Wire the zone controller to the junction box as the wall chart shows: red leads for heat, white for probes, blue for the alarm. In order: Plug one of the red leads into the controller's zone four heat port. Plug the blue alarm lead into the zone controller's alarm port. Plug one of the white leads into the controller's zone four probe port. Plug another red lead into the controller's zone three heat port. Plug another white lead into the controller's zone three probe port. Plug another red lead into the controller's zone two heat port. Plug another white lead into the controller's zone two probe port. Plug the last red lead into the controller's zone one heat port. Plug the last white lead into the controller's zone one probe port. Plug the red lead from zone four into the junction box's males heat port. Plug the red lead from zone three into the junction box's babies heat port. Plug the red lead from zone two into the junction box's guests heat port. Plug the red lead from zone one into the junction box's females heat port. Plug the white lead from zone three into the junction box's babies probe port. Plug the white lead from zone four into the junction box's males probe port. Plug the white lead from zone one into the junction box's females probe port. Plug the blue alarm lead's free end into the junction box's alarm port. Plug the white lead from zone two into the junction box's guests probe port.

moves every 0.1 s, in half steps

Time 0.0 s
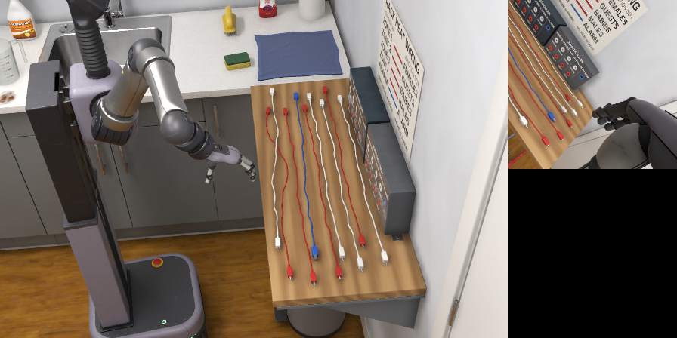C542 R473743511500600500598500519081t513490603i518589604m503590605r489590602e426699573

R500498502
Rm500499500
Ri498500500m500484499r500491501
Ri496500500m500463488r500464495
Ri496500500m501453468r502446473
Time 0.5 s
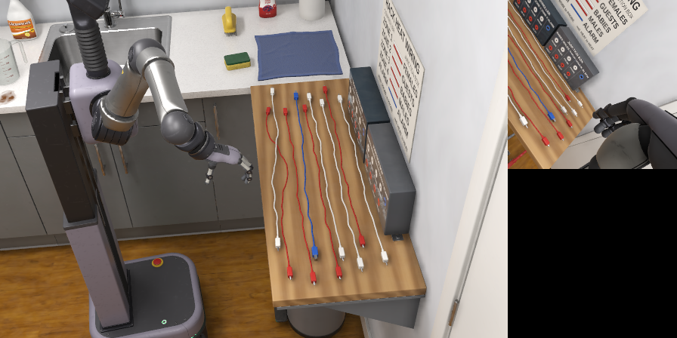C542 R473743511500600500598500519078t513490603i516589604m503572603r489577603e426699573

Ri497500500m502464463r502456456
Rm502483472r502479460
hold
Rm500498494
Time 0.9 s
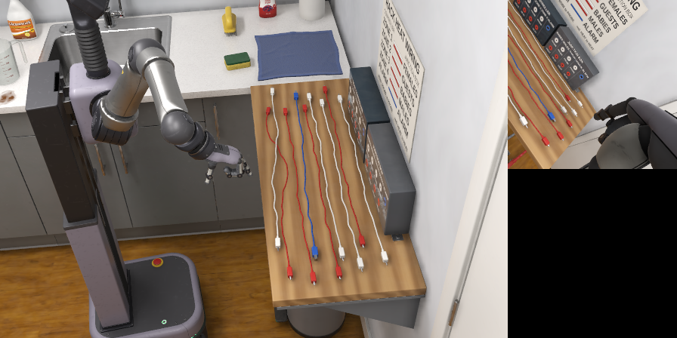C542 R473743511500600500598500519061t513490603i513589604m505536566r491533557e426699573

Rm500500496r500500497
R500500504
R504510502500502502500
R510526502500504504500e502502496
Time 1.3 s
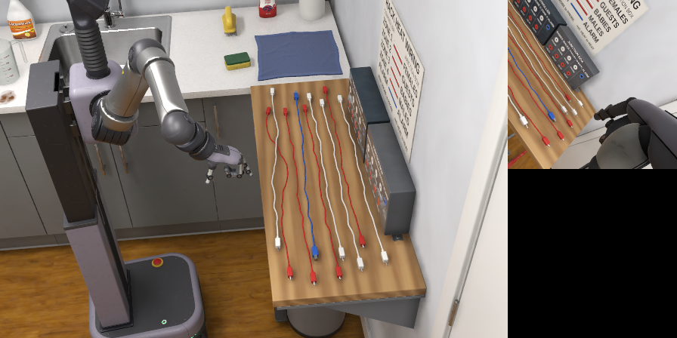C542 R473744511500600500598500519061t513489603i513589604m505537562r491533555e426699573

R520548503502508506500e502502492
R530570505502512508500e502504488
R538588511502514510500e505506486
R545606522500514512500e505508484
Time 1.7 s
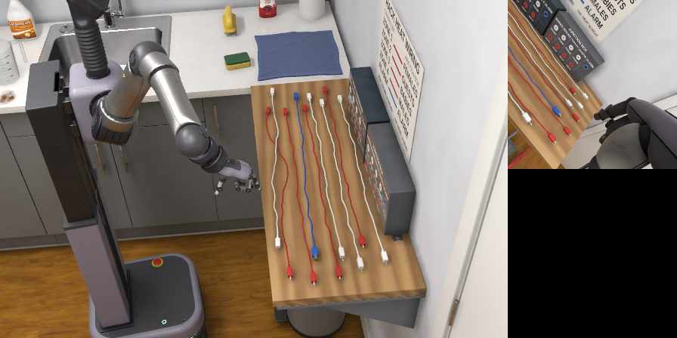C542 R478755512495600501599505513061t513489603i513589604m505537562r491533555e426700572

R553616534497514514500e507508484
R558626548496512512500e507510482
R562628566492510510500e507510482
R565624586488508504500e507510482
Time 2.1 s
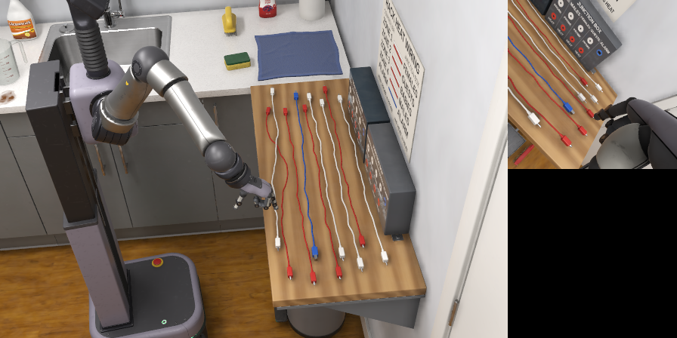C542 R489780520487599499599513504061t513489603i513589604m505537562r491533555e428702569

R570612607486504497500e507508482
R573594627486498489500e505508480
R577572647487494479500e505510480
R578546663487490469500e503510480
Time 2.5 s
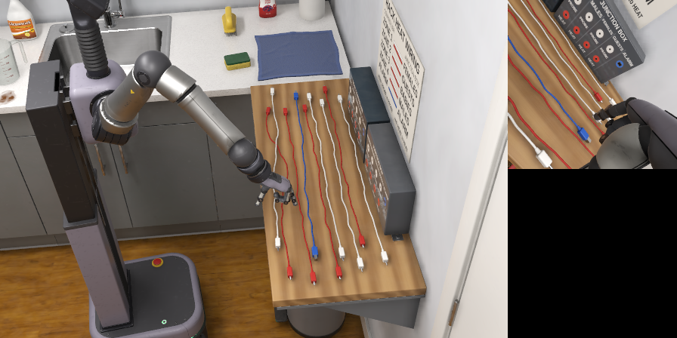C542 R500795539491599492599509504061t513489603i513589604m505537562r491533555e429703566

R571522677496492460500
R557502684508498454500
R537486684524506455500e502518458
R499488690551516468500e500526444
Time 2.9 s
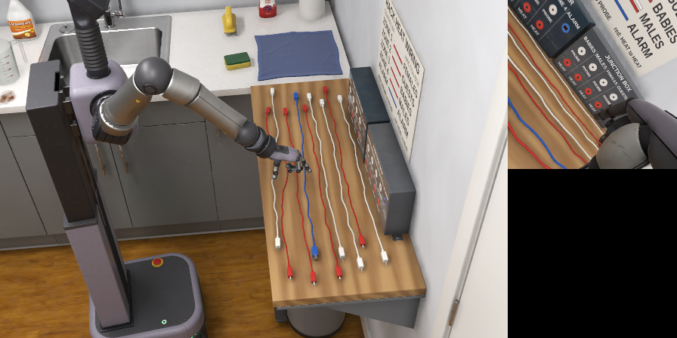C542 R512797574518598497598482504061t513489603i513589604m505537562r491533555e430705562

R461490695579522487500e499536430
R433484688594524504500e497542424
R426468663592522511500e495544428
R429458633582518513500e492540438
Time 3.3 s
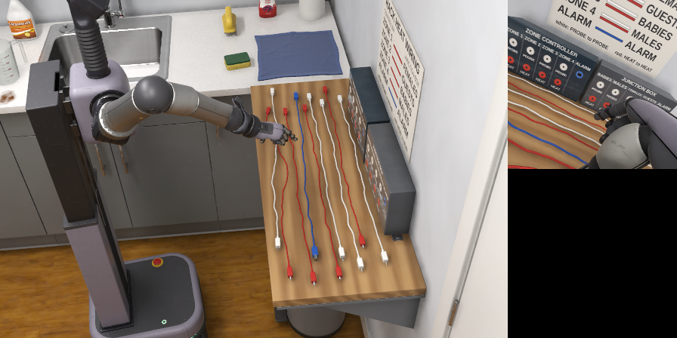C542 R502793606521588543597486481061t513489603i513589604m505537562r491533555e429711551

R438454604568514513500e492536448
R451458576552510510500
R464466551536506507500
R479478529522504505500
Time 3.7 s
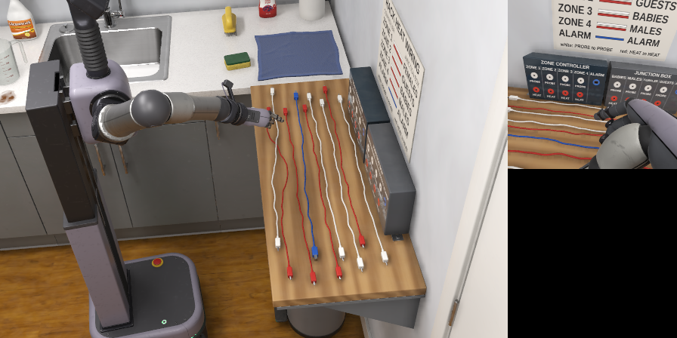C542 R494786620520573566596499473061t513489603i513589604m505537562r491533555e428716544

R489490514
R496496506
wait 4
R498498504
hold
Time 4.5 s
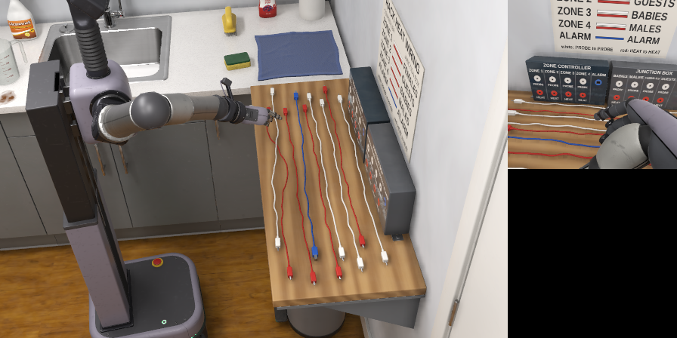C542 R493785621519571568596500472061t513489603i513589604m505537562r491533555e428717543

hold
hold
hold
B505501504
B516503512
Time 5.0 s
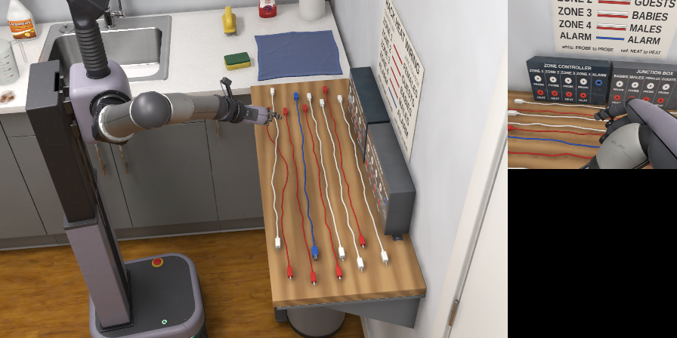C542 R493785621519571568596500473061t513489603i513589604m505537562r491533555e429717544

B530506523
B543508533
B552510540
B557512545
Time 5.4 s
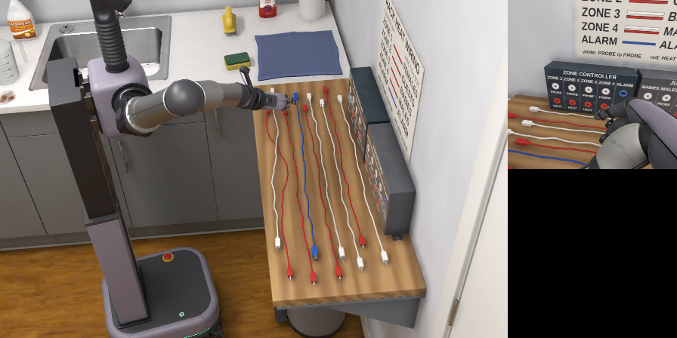C542 R509785640513571569598500482061t513489603i513589604m505537562r491533555e452717557

B558513546
B556512543
B549510538
B539508531
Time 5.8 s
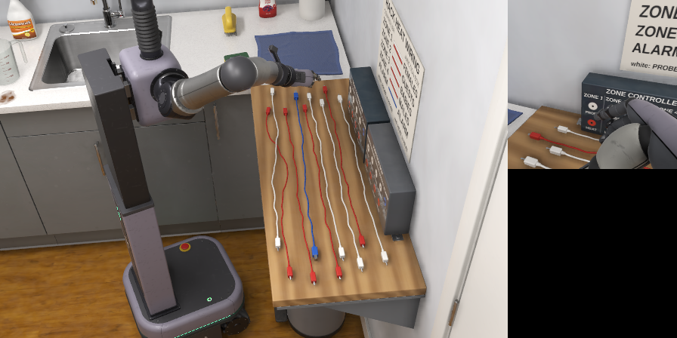C542 R528785669504571570600500495061t513489603i513589604m505537562r491533555e482717579

B527505521
B513502510
hold
hold
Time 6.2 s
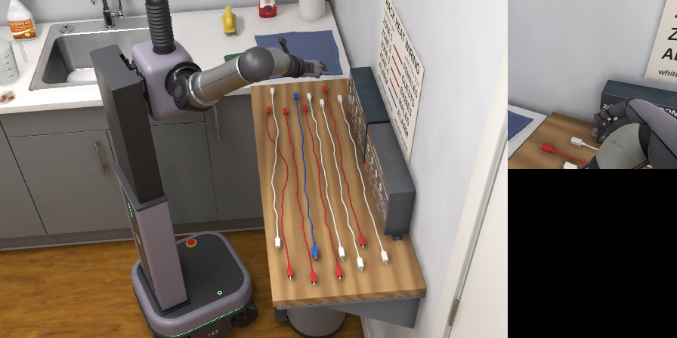C542 R533785678501571570600500499061t513489603i513589604m505537562r491533555e490717586

hold
hold
hold
hold
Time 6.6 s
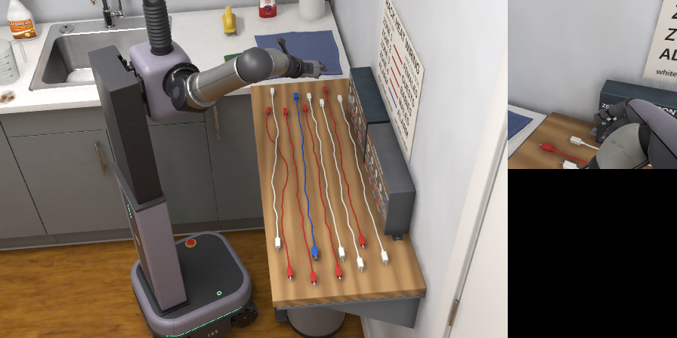C542 R533785678501571571600500499061t513489603i513589604m505537562r491533555e490717586

hold
E499500
E486500
E459500
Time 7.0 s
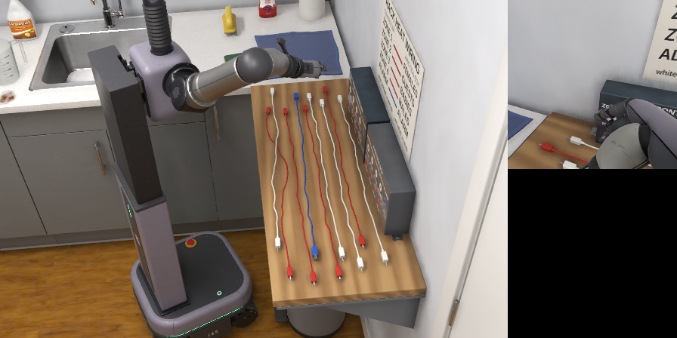C542 R533785678501571571600500499061t513489603i513589604m505537562r491533555e490717586

E431500
E415500
E422500
E448500
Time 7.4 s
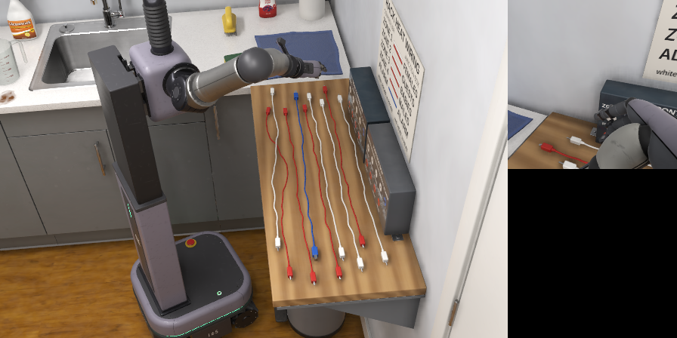C542 R533785678501571571600500499061t513489603i513589604m505537562r491533555e490717586

hold
hold
hold
hold
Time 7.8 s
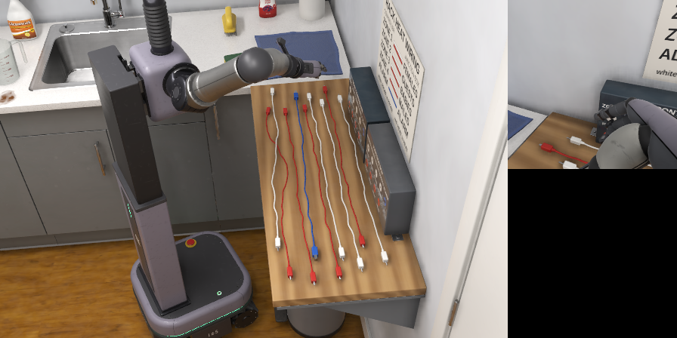C542 R533785678501571571600500499061t513489603i513589604m505537562r491533555e490717586

hold
hold
R515522522t500504501i500496501
R531548545t500512501i500489501
R552582569500498500500i500487501
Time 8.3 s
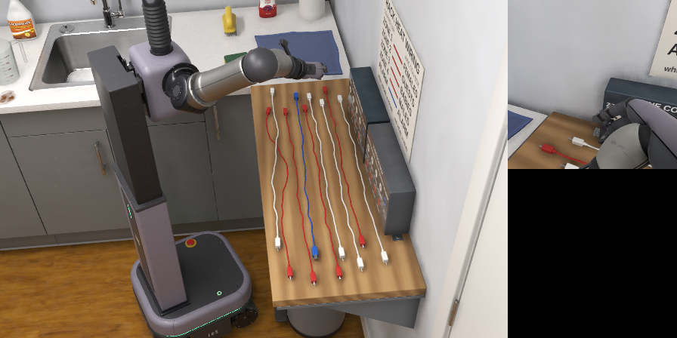C542 R536790682501571570600500499049t513497605i513581605m505537562r491533555e494719589

R562602584t500513500i500487500
R562618587500496500500t500511500i500487500
R556622584t500513500i500487500
R538612568t500513500i500488500
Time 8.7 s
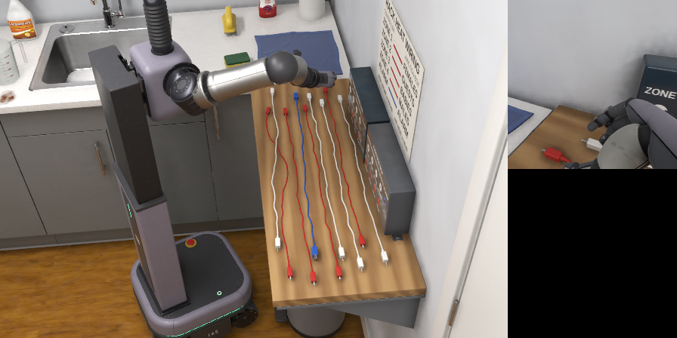C542 R547810697499571570600500501027t513511605i513565605m505537562r491533555e507733606

R520594550t500511500i500495500
R507560529t500508500i500495500
R502528514502500498500t500501499i500495499
R498506504t501513496i502481495m500500498r500501498
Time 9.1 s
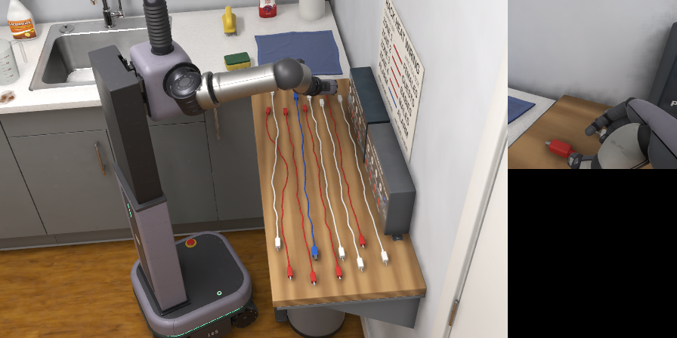C542 R549820702499571570600500501016t513520604i513559605m505536562r491533555e511743614

Rt500504499i500496499m499500500r500501500
Rt501515496i501488496m500500498r500501499
R498500502t499495502i498509503m500500501r500500501
R500508514500498500500
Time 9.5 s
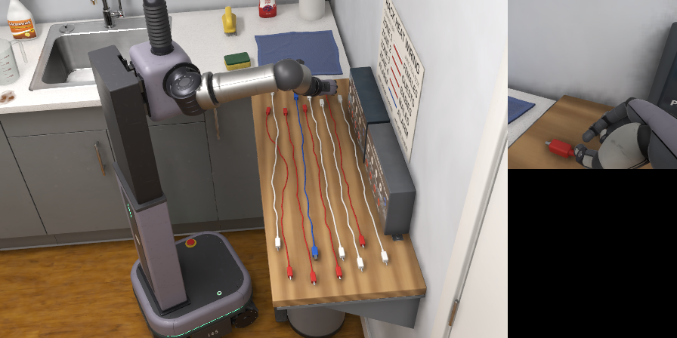C542 R549820702500571571600500501004t513527603i513551604m505536561r491534555e511744613

R499516528500496500500i499510503
R500524538500494500500
R499530540500494500500t500505500i500495500
R499532530t500506500
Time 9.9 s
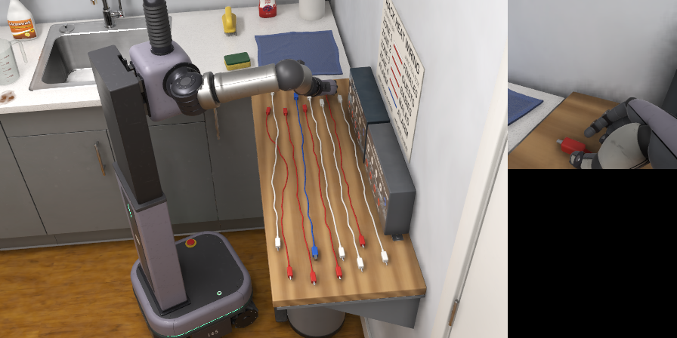C542 R549825708497571571600500504010t512524604i513555606m505537562r491534555e512748618

R498528518i500494500
R499516508t500504500i501494500
Rt500504500i501494500
Rt500502500i500496499
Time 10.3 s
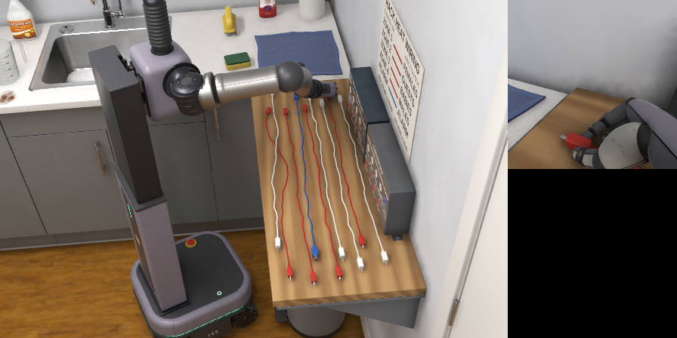C542 R549827709497571571600500504004t513527605i513551606m505537562r491534555e512751621

R496502502t501509497i502491496m500500498r500500499
Rt501515494i502485493m500500497r500500497
R496496502t501517493i503484493
R494476499t501517494i503484494m500500497
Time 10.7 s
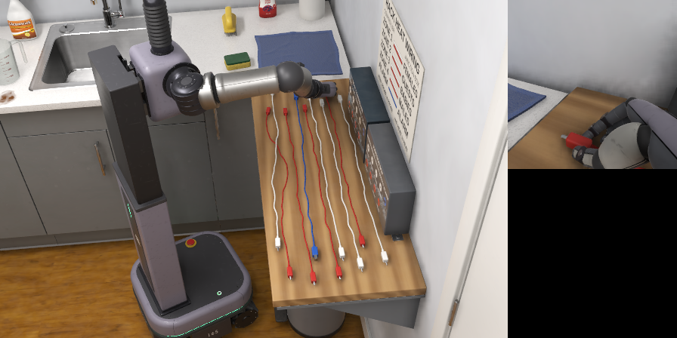C542 R549827709497571571600500504002t513528604i513549605m505537560r491534553e512751621

R491448493500504500500t500511496i502489496r500500498
R483412478500518500500t501507498i501493498m500500497r500500498
R475392459500536500500r500500498e479408472
R472400433500550500500t501508498i501492498m500500497r500500498
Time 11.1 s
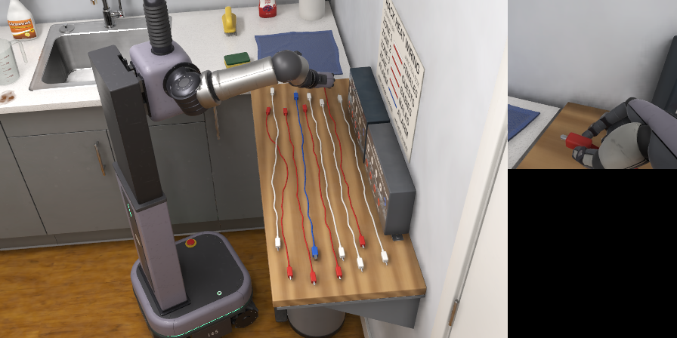C542 R547815706503570571600500495003t513528604i514550605m505537557r491534551e510740618

R474422412498558500500t501510497i501490497r500501498
R480452400498562500500t501512497i501488496m500500498r500501498
R486474395498562500500t501514496i502486495m500500498r500501498
R488488397500562500500t502515495i503485494m500501498
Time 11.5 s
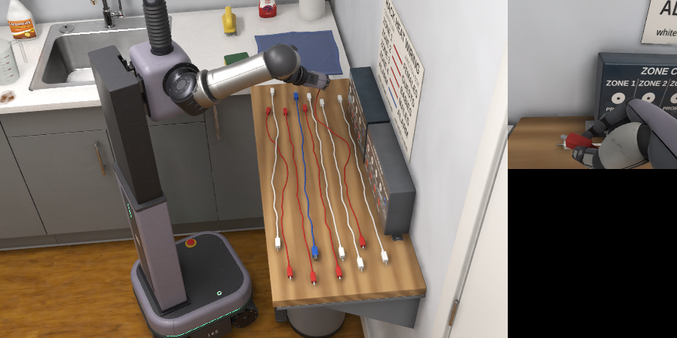C542 R544805687530571564590500457003t513528604i513549606m505537554r491535548e507730611

R491494400500562500500t502517494i503484493r500501499
R489498403498564500500r500501499
R491498402498564500500
R491498402498564500500
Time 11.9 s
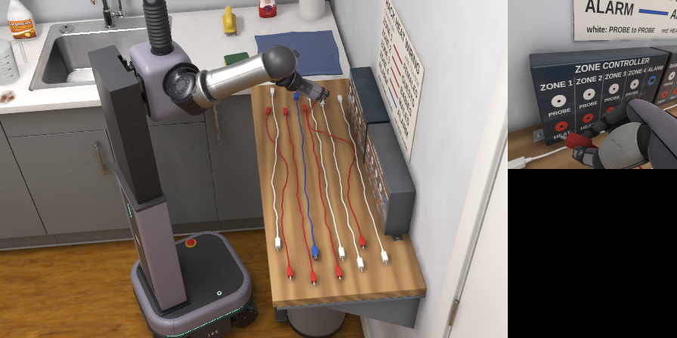C542 R544804669551571549568501427003t513528604i513549605m505538553r491536547e506729608

R493498402500562498500e502508480
R492498398500564498500e501512476
R494500394500564500500
R499508387498564500500
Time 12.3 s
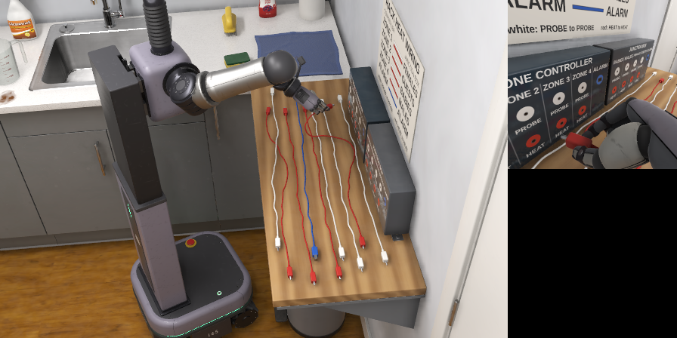C542 R543804651566571527537501407003t513528604i513549605m505538553r491536547e506731603

R509522386498562500500
R533552406498552500500
R557576433500540500500t502514495i502487495
R571572466t501509497i501492497
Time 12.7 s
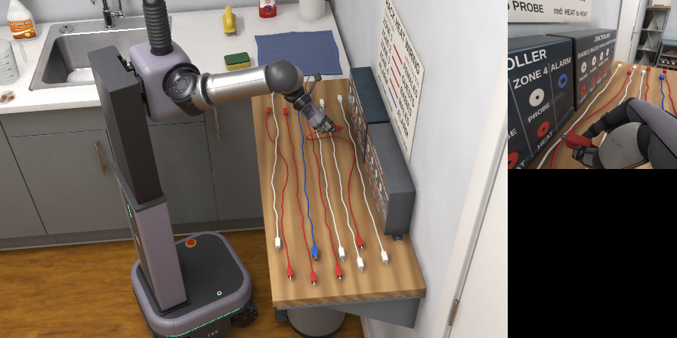C542 R550814635570571506508500400003t513528604i513549605m505538553r491536547e507736600

R569550486t502511497i502490497
R546522497t501512496i502488496
Rt502514495i503486495
R504500502500500498500t501512496i502487495
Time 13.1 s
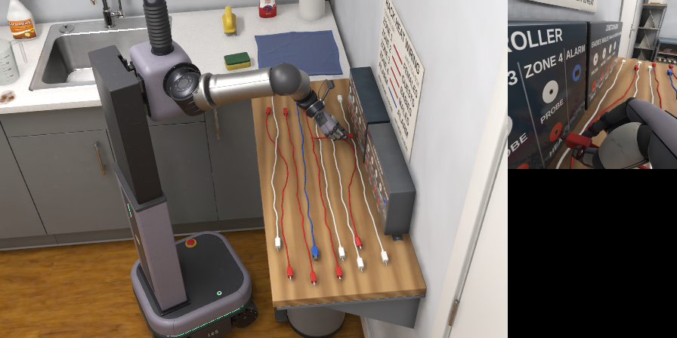C542 R558818633570571505506500400003t513529604i514550606m505538553r491536547e509740603

Rt501507498i501492498
hold
hold
R498496500500506500500
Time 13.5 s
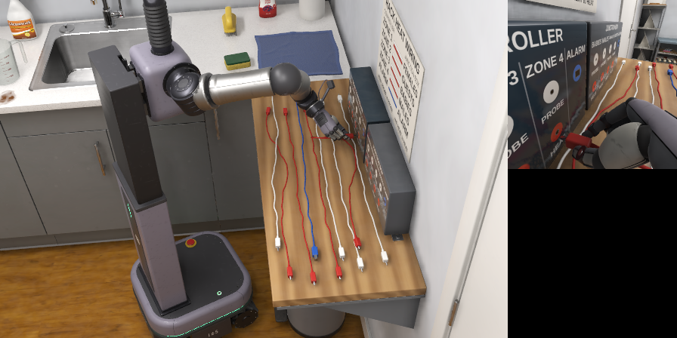C542 R558818633571570504506500400003t513528604i514550606m505538553r491536547e509740603

R500496500500512498500
R502496500
R506498501
R510498501500502500500
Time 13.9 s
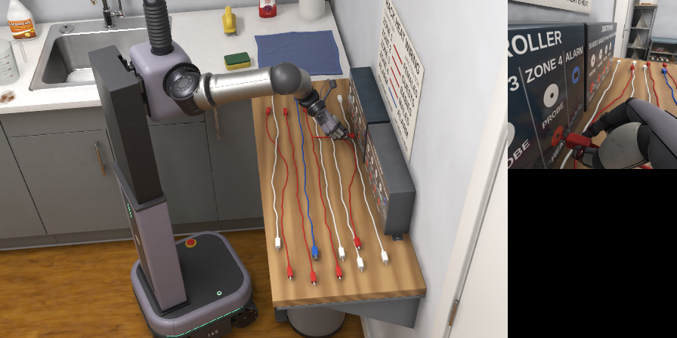C542 R559818633572570501501500400003t513528604i514550606m505538553r491536547e509741604

R512498503
R515498504
R515500506
R513500507i501491497r500500501
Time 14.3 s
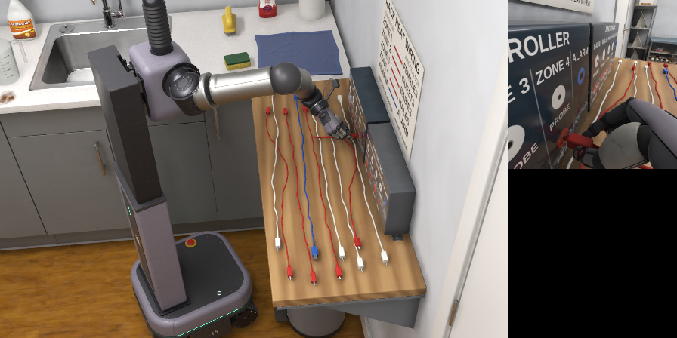C542 R561818634571570500500500400003t512529604i513550606m505538553r491536547e510741605

Rt502509497i501489496
Rt503511496i502487495
Rt503509497i502489496r500500499
Rt503511497i502488496
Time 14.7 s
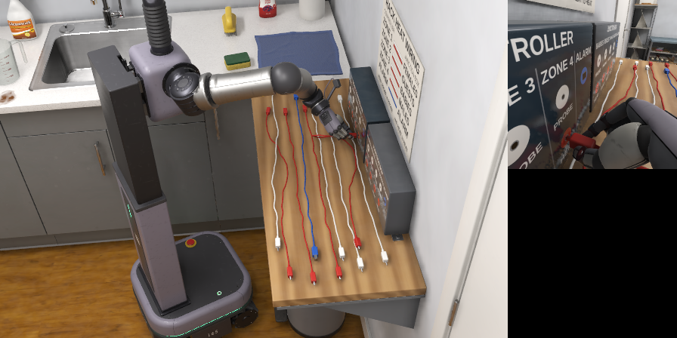C542 R562818634571570500500500400003t513528604i513550605m505538553r491536547e510742606

Rt502513496i502486495
Rt503515495i503485494
Rt503516494i503483493
hold
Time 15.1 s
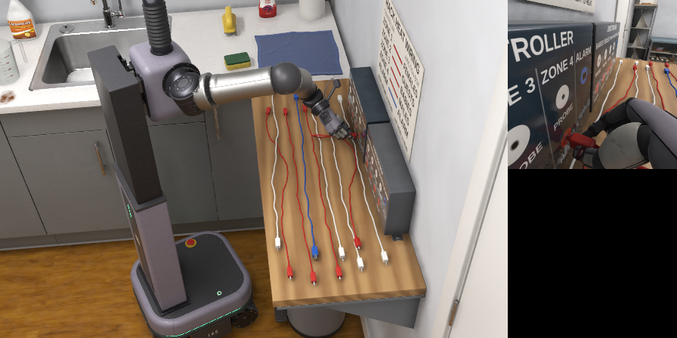C542 R562818634571570500500500400003t513529604i513550605m505538553r491536547e510742606

hold
R504498504502502500500t503519492i504480491
R506500503504504500500t504529486i506471484r500500501
R511500505508508499500t505531484i507469482
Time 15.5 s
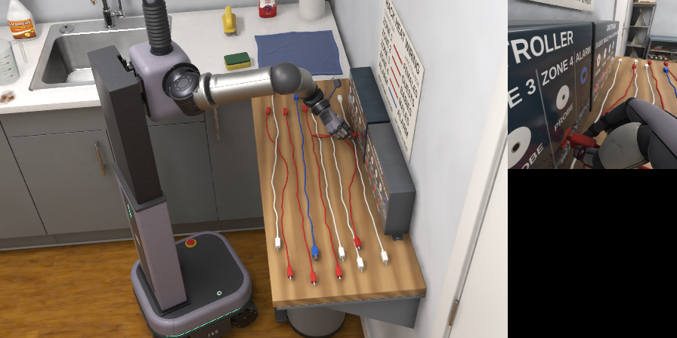C542 R562818634571570500499502400002t512530604i513550605m505538553r491536547e510742606

R515500506512512499500i507468481
R519500508514514498500
R523500507516514500500r500500499
R525500507514512498500
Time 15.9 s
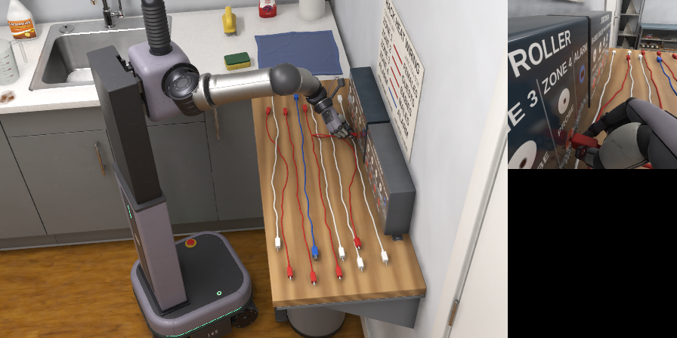C542 R563818634571570500490510401001t510530603i513550605m505538553r491536547e510743606

R527502507510508499500
R525502507
Rt509529484
Rt508529485
